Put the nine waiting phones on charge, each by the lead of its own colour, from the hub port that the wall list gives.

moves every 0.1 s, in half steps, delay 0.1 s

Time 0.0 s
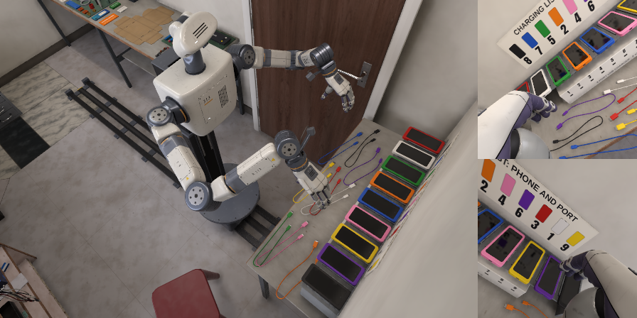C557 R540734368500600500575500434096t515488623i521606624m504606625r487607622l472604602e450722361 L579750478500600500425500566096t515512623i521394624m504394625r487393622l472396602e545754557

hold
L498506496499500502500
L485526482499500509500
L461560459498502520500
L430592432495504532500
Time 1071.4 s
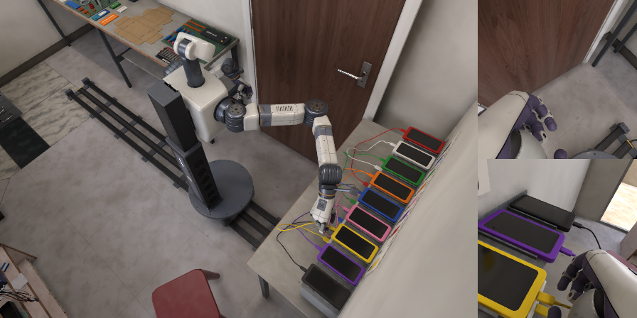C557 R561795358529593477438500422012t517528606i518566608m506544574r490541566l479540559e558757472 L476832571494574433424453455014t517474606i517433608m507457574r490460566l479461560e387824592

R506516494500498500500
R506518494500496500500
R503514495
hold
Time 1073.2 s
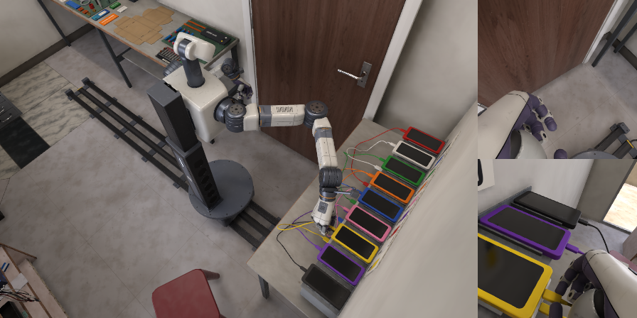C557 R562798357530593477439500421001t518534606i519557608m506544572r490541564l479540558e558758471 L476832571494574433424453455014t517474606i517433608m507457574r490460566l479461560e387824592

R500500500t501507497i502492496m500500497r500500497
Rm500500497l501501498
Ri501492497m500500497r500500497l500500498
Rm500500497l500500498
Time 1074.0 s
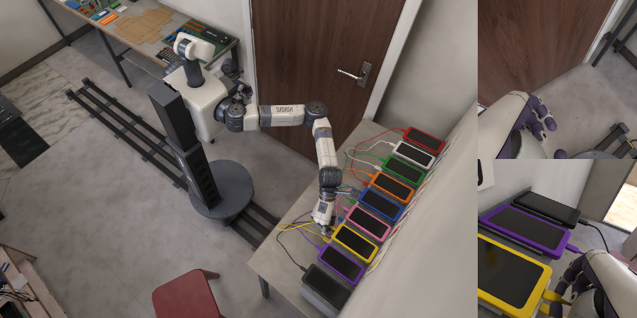C557 R562798357530593477439500421000t518535606i519556608m506544565r491540558l479540553e558758471 L476832571494574433424453455014t517474606i517433608m507457574r490460566l479461560e387824592

R503500499500506500500t504528480i506474478r499502499
R505500499500508500500t505528479i507474477m500500499
R506500497500510500500t505530478i507473477l500501499
R506498497498508499500r500501499
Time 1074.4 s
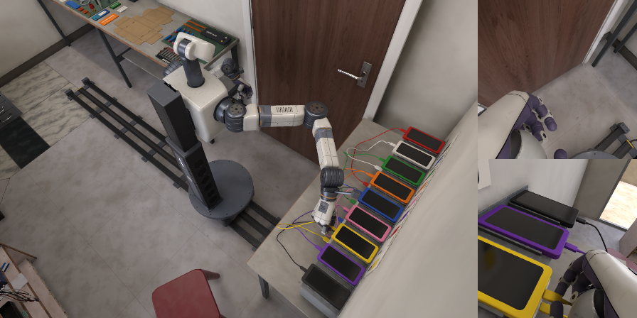C557 R563798357529593476436500423000t517535605i519555607m506545564r490542557l478541552e558759471 L476832571494574433424453455014t517474606i517433608m507457574r490460566l479461560e387824592

R509500496500506500500
R510500494500504500500
R511500493
hold
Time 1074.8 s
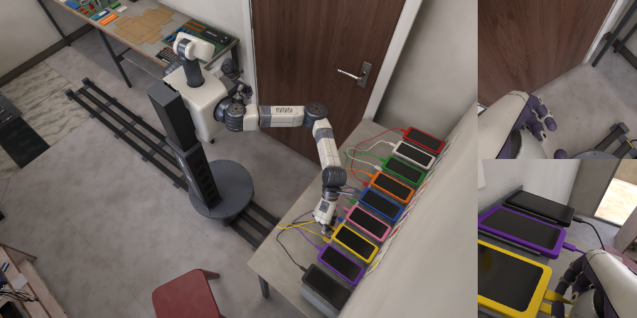C557 R563798357528593475433500426000t516536606i519556608m506544563r490543556l478542551e558760470 L476832571494574433424453455014t517474606i517433608m507457574r490460566l479461560e387824592

hold
R510502494500502500500
R513502494499506502500
R513502494499508502500
R513500494500506500500
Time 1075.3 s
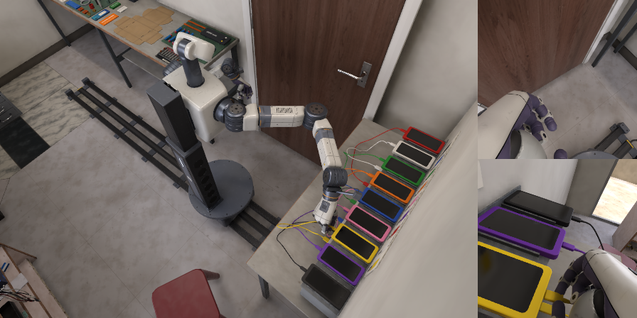C557 R563798357527593474431500428000t515537605i518557608m506544563r490543556l478542551e558761470 L476832571494574433424453455014t517474606i517433608m507457574r490460566l479461560e387824592

R513502494500504500500
hold
hold
hold
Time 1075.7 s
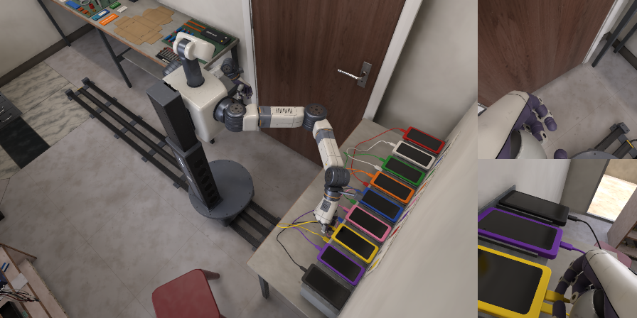C557 R563798357526593473428500431000t514537605i518557608m506544563r490543556l478542551e558762470 L476832571494574433424454455014t517474606i517433608m507457574r490460566l479461560e387824592

R514502492499502502500
R516502493499504502500
hold
R514504492500498500500
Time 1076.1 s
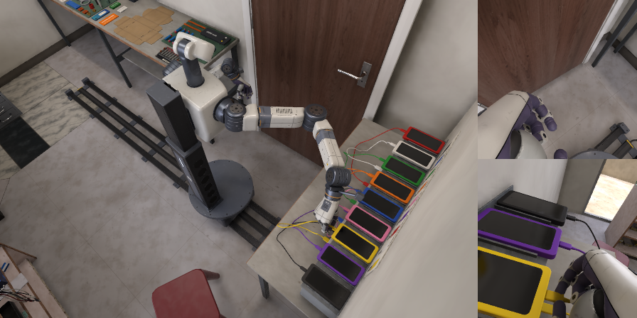C557 R564798357525593472426500433000t514537605i518557608m506544563r490543556l478542551e557762469 L476832571494574433424454455014t517474606i517433608m507457574r490460566l479461560e387824592

hold
hold
hold
R505502496t504515491i504483490
R500502500500500500500t501500500i500499500
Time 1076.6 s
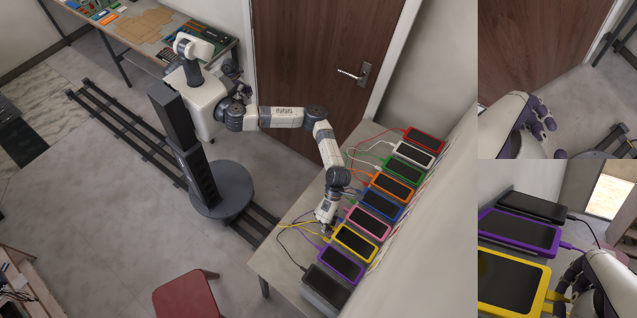C557 R564798357526593472426500432000t514537605i518557608m506544563r490543556l478542551e557762470 L476832571494574433424453455014t517474606i517433608m507457574r490460566l479461560e387824592

R500502500t500498500i500502500
R500500500t500496500i500504500
Rt500492500i499508499m500499503r500499502l500499501
R497500501t502491501i499508499m500500506r500498504l501498505
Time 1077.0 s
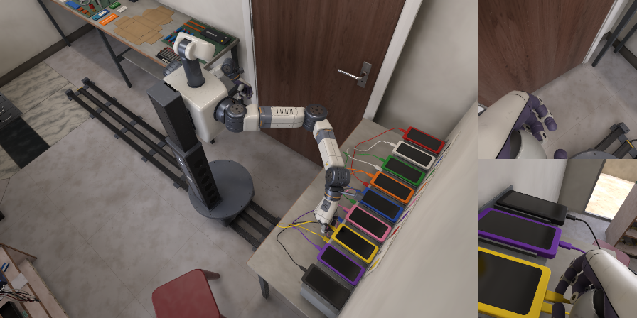C557 R563798357526592472426500432003t514534606i518560608m506544563r490543556l478542551e558762470 L476832571494574433424453455014t517474606i517433608m507457574r490460566l479461560e387824592

R493498505t502496501i499505500m500500506r500499503l500499503
R490494510t502500500i500501500m500500506r500499506l501499505
R483490518i500499500m500499505l500499504
R479488520t501501500r500499505
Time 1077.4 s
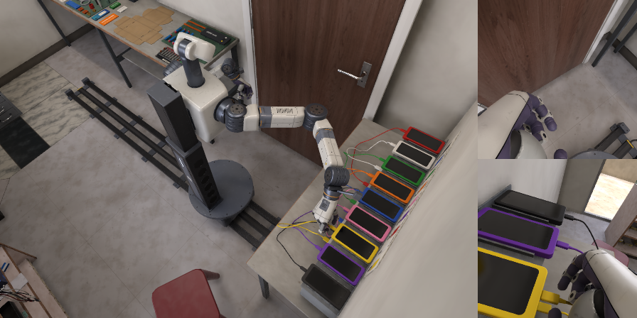C557 R562797358526593472426500432013t516527607i517567608m506544570r490541561l478540555e557762471 L476832571494574433424453455014t517474606i517433608m507457574r490460566l479461560e387824592

R485492514m500500502r500500502l500499502
Rr500500502
Rl501500501
hold
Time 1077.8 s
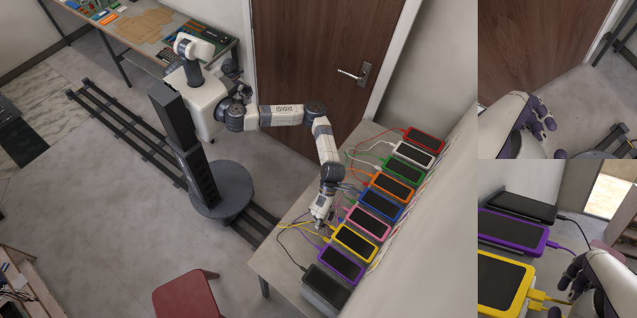C557 R559796361526593472426500432011t517528607i517566608m506543574r490540565l478539559e557761474 L476832571494574433424453455014t517474606i517433608m507457574r490460566l479461560e387824592

R496496502
R477470519e501480519
R458442538e500466537
R444426549
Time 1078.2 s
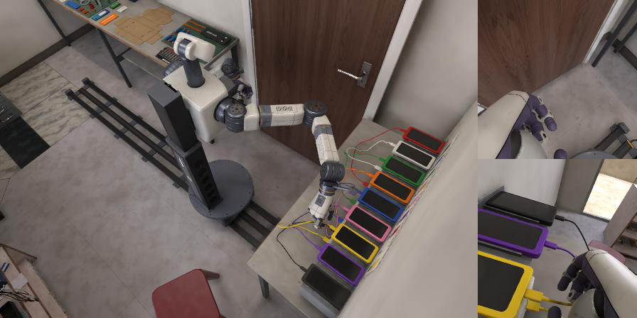C557 R558794362526593472426500432011t517529607i517566608m506543574r490540566l479539559e557760476 L476832571494574433424453455014t517474606i517433608m507457574r490460566l479461560e387824592

R441422551
R440420553
R441420551
R441420551
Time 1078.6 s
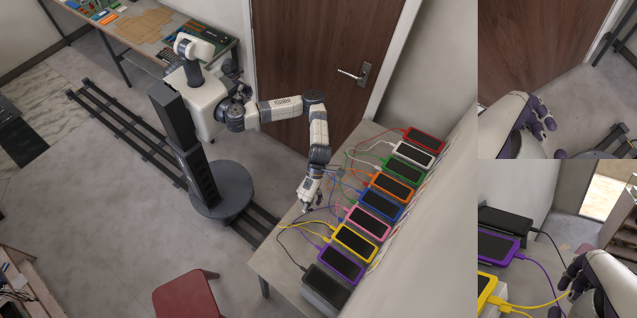C557 R545777373526593472426500432011t517529607i517566608m506543574r490540566l479539559e557752484 L476832571494574433424453455014t517474606i517433608m507457574r490460566l479461560e387824592

R441420551
R443424550e491462527
R449432545
R468458528
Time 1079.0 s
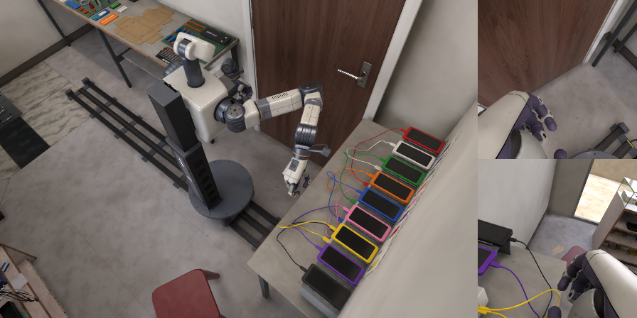C557 R533761384526592472426501432011t517529607i517566608m506543574r490540566l479539559e555745490 L476832571494574433424453455014t517474606i517433608m507457574r490460566l479461560e387824592

hold
hold
hold
hold
